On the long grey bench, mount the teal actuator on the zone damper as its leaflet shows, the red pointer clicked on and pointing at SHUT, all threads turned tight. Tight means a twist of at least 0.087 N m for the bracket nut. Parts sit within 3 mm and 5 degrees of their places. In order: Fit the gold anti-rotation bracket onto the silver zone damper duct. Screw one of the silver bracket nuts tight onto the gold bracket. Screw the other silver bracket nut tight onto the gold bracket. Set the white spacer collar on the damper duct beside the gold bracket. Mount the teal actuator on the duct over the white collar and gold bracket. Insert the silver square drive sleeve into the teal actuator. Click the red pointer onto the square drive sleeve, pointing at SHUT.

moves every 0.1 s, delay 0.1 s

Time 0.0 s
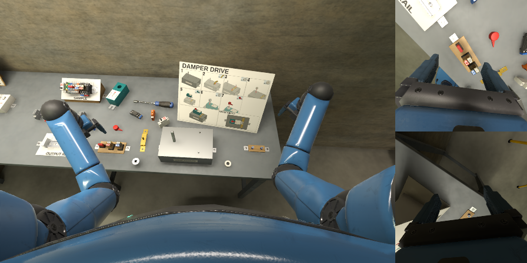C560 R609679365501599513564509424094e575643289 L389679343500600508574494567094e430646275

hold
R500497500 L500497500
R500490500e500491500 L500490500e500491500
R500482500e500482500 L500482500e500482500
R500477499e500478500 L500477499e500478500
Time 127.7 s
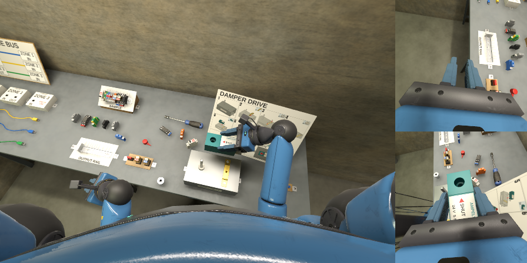C560 R526662330426565517522500598056e556653247 L405672290427564523530500596021e451638197

R479501472
R480501473
R483501477
R490502486
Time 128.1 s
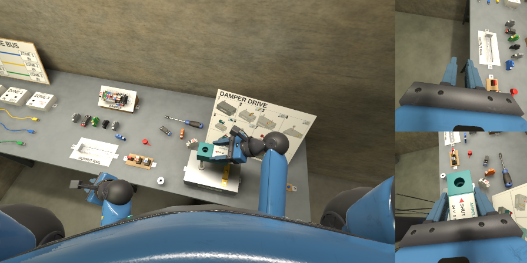C560 R518663320426565517522500598056e556651235 L405672290427564523530500596021e451638197

R496504495
R500505499
R500505500
R500502500
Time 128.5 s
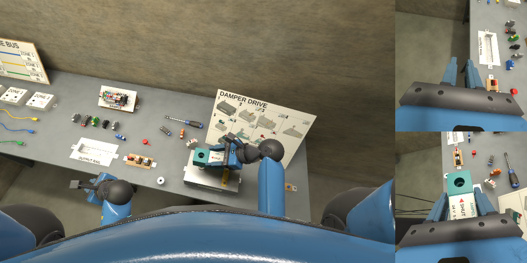C560 R515665316425565517522500598056e556650230 L405672290427564523530500596021e451638197

hold
hold
hold
R500509500
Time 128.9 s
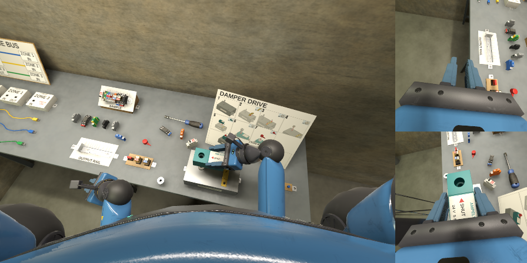C560 R515666316425564517522499598056e556650230 L405672290427564523530500596021e451638198

R500518500
R499527500
R497535500
R492536502
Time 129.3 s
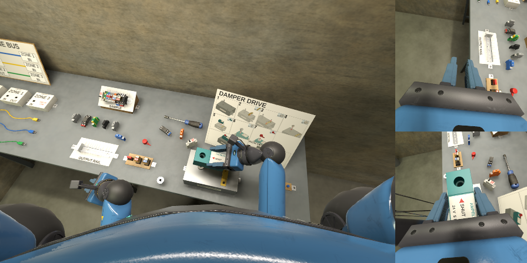C560 R515668317423561519522498598056e554650230 L404671291427564523530500596021e450638199

R488536503
R485526503497499496500
R487518503
R486523502
